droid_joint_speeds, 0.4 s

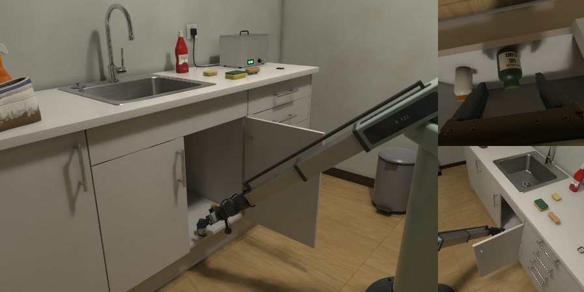R joints 24 52 241 251 -76 -16 88, 889 -434 86, 55 -53 -64, 69 72 -1, 87. Camera 859 1131 1051, -2 -94 -34, -100 3 -2

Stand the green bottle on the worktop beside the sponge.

[0.01, -0.01, 0.013, 0.013, -0.02, 0.01, 0.01, 0.08]
